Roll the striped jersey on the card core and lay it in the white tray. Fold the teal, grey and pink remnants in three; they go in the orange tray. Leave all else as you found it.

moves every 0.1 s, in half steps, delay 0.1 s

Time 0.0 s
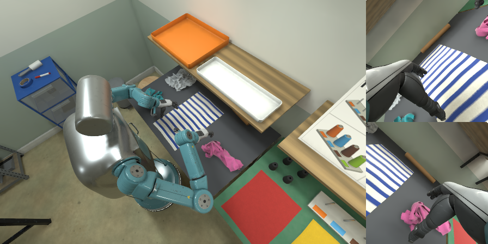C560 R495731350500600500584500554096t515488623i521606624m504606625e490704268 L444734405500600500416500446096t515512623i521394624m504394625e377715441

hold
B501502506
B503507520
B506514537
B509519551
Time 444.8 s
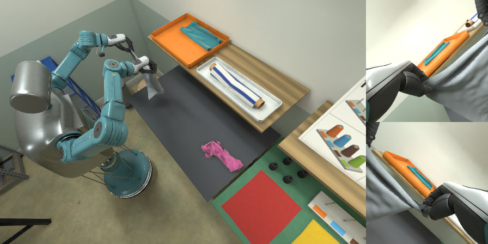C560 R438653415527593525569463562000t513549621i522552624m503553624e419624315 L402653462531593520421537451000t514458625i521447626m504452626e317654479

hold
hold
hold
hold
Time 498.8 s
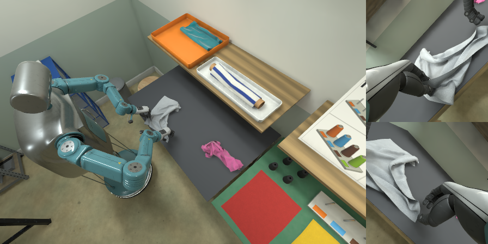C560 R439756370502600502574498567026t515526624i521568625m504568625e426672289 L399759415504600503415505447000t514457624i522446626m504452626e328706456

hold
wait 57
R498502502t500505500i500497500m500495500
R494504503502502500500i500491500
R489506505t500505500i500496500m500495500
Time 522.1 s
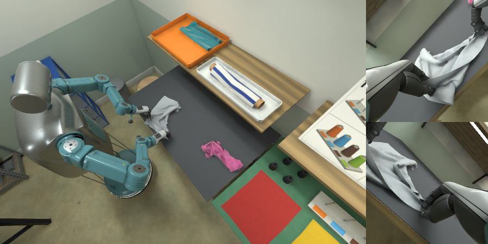C560 R434764372520597516574474562006t515536624i521557625m504558625e424683290 L399759415504600503415505447000t514457624i522446626m504452626e328706456

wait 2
R502500500
R502502500500500502500
R502504500
R502504500498500502500
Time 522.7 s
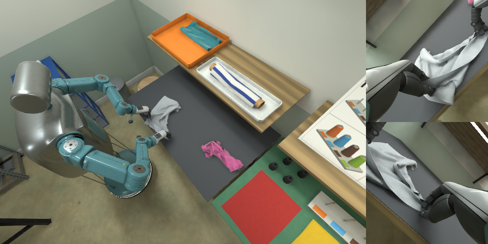C560 R435764372519597516574475562006t515536624i521557625m504558625e424683290 L399759415504600503415505447000t514457624i522446626m504452626e328706456

hold
R500502500500500502500
R500502500
hold
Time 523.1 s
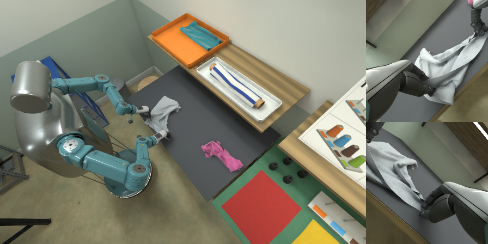C560 R435764372518597516575476562006t515537624i521557625m504558625e424683290 L399759415504600503415505447000t514457624i522446626m504452626e328706456

Rt501499501
hold
Rt501497501i500502500m500502500
R502504502498500502500t501496500
R503504504496498503500m500501500
R505506507493498505500t501493500i500503500m500503500
R505504505493500507500i500502500m500502500
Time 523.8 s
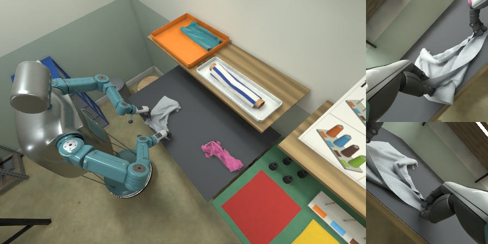C560 R435764372517598514574478563010t515535624i521559625m504560625e425682291 L399759415504600503415505447000t514457624i522446626m504452626e328706456

R505504505495500507500t502492501i500504500m500504500
R503504504495500507500t502493501m500502500
R504504503495500505500t502491501i500505500m500504500e506490513
R504504503497500506500i500503500m500502500
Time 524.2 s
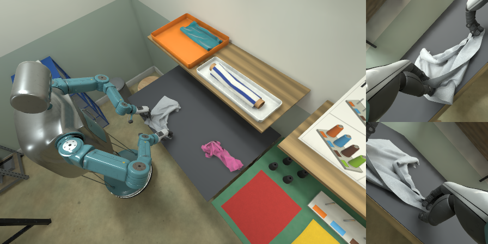C560 R436764373512599510575485564018t515530624i521563625m504563625e426680293 L399759415504600503415505447000t514457624i522446626m504452626e328706456

R503504504497500504500t502490500i500504500m500504500
R502506502496500503500
Rt501492501
R498504500497500504500t501494501
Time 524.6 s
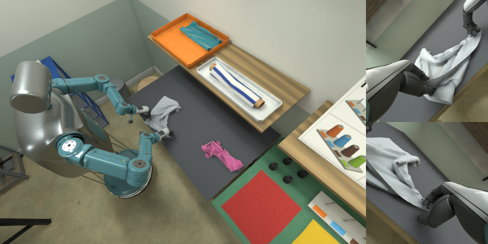C560 R437764374509599507576488564027t516525623i521567625m504567625e427679295 L399759415504600503415505447000t514457624i522446626m504452626e328706456

hold
Rt501496501
hold
Rt500497501
Rt500498501
hold
Rt500499501
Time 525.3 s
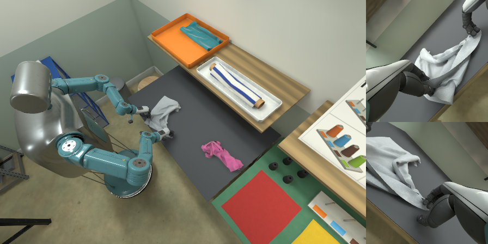C560 R437764374508599506576490564028t515524625i521567625m504568625e427679295 L399759415504600503415505447000t514457624i522446626m504452626e328706456

Rt500499501
hold
Rt500500501
hold
hold
hold
Rt500501500
hold
hold
Rt500501499
hold
hold
hold
hold
Rt500502500
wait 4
Rt500502499
Rt500503499
hold
hold
Rt500502500
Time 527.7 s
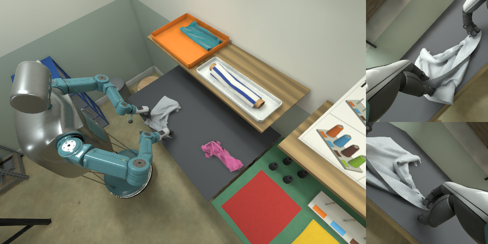C560 R436764374508599506576490564026t515527624i521567625m504568625e427679295 L399759415504600503415505447000t514457624i522446626m504452626e328706456

hold
hold
hold
hold
Rt500502500
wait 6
R500502500500502500500t500499500i500502500m500502500 L502496500
R500498502500502502500 L502494498
R497492506497502504500t500498500 L502488498
R493486505497502504500 L501486496500500498500
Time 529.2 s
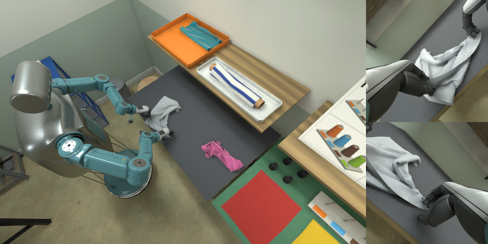C560 R436764374506600505577492564028t515526624i521569625m504569625e427678295 L400758414504600503415505447000t514457624i522446626m504452626e329705456

R493488507497504506500 L501482496
R497494508495504505500t500499500 L503480496
R499500510 L504480499
R498502512498502502500 L504480501
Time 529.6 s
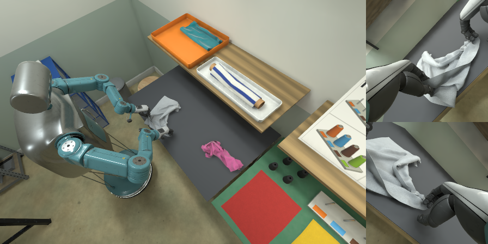C560 R435762376503600503578496562030t515525624i521569625m504570625e428677298 L400754414505600503415506447000t514457624i522446626m504452626e330704456

R498502512500504502500 L502480498
R499502510500504502500 L502480498
R499502506498504502500 L502480498
R499504504498502502500 L502480498
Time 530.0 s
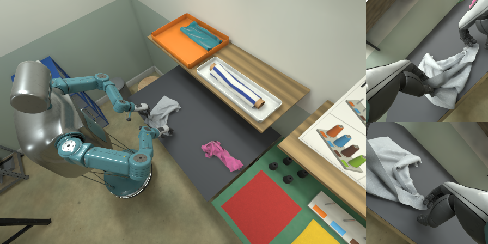C560 R435763378502600502580497560030t515524624i521569625m504570625e428677300 L401749414505600503415506447000t514457624i522446626m504452626e331703457

R502506502498500502500 L503480496
R500508500 L504480497e510486499
R500510500500500502500 L504480499
R500510500500500502500 L502484498
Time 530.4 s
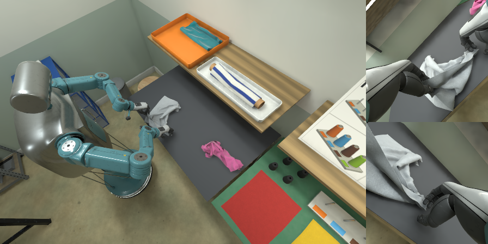C560 R435764378501600501580499560030t515524624i521569625m504570625e428678301 L402745413505600503415506447000t514457624i522446626m504452626e332700457

R500508500 L500488498
R500506500 L502490498
Ri500500501
hold
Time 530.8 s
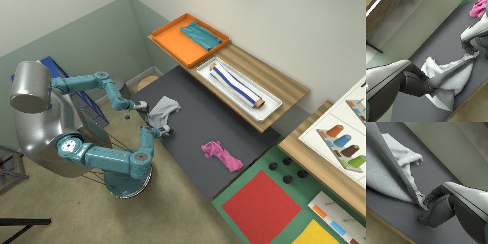C560 R435765378501600501580499560029t515524624i521568625m504569625e428678302 L402743413505600503415506447000t514457624i522446626m504452626e333699457

hold
Ri501501500
Ri501502500
hold
hold
Ri500502501
hold
Ri500503501
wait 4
Ri501503500
Rt500502500i500499500m500499500
R502504500t501510498i500494499m500497499
R504504501t500501500i500499500m500499500
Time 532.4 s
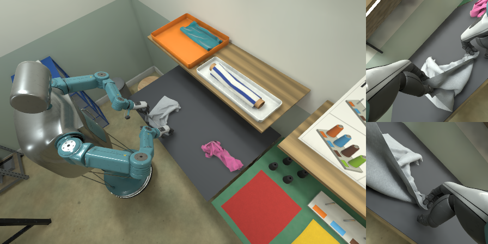C560 R435765378501600501580499560026t515527624i521567625m504568625e428678302 L402743413505600503415506447000t514457624i522446626m504452626e333700457

R504504503t501510498i500494499m500496499
Rt501516495i500489497m501494498
R502502500t500500501i500498501m500496501
R504502501t499496502i500500501m500497501
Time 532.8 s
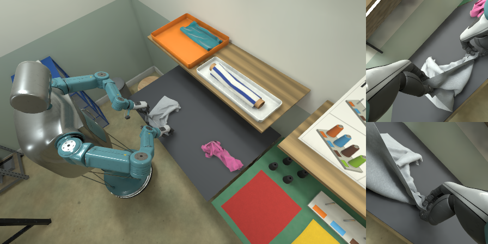C560 R436765378501600501580499560007t516539621i521559624m504563624e428678302 L402743413505600503415506447000t514457624i522446626m504452626e333700457

R506502503t500497502i500501501m500500501
R506504503t502517494i500490497m500495498
R506504503t504531486i499482493m500490496
R504502503t504530486i499482492m500490496
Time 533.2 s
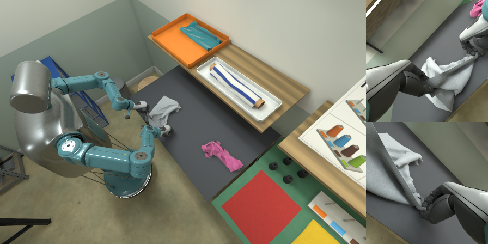C560 R437765379500600501580499560000t516544620i521554623m504558623e429678303 L402743413505600503415506447000t514457624i522446626m504452626e333700457

R504502503t503522489i499485493m501493497
Ri499484492m501495498
R504502503t504521489i499483492m501494498
R506504503t504522489i500482492m500494498
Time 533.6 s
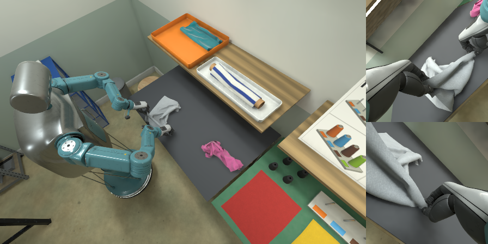C560 R437765380500600501580499560000t514546620i518555623m505554622e429678303 L402743413505600503415506447000t514457624i522446626m504452626e333700457

R506504503
Rt504523488i498482492m500493497
R500502502m500493497
Rt502523487
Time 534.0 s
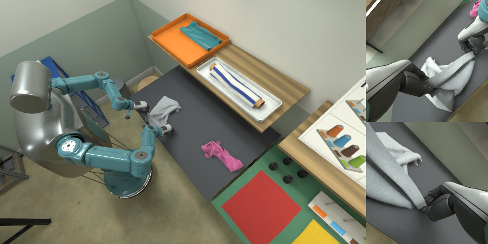C560 R438765380500600501580499560000t516547621i523553623m504553622e429678303 L402743413505600503415506447000t514457624i522446626m504452626e333700457

R502504500i496482491
Rm501493497
hold
Rt504524487
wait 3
Ri497481491
hold
R502504498
R502496498 L499494504
